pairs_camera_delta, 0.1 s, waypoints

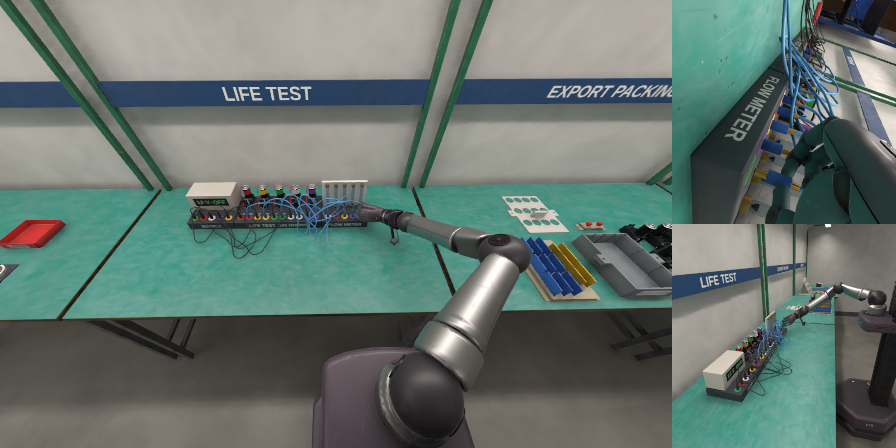R 113 -66 1010, -22 -42 88, -98 13 -18, 1, tips 19 34 106, 19 56 107, 7 45 62, -10 43 55, -22 42 50. Base. Camera 782, 0 -67 -74

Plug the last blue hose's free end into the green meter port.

position x=+1 y=+1 z=+1 rotation rx=-0.2 ry=+0.1 rz=-0.1 grip=-1 thumb thumb_x=+1 thumb_y=+7 thumb_z=-4 index index_x=+2 index_y=-8 index_z=-5 middle middle_x=+0 middle_y=+0 middle_z=+0 ring ring_x=+0 ring_y=+0 ring_z=+0 little little_x=+1 little_y=+0 little_z=-1 | base forward=+0 left=+0 turn_left=+0.0
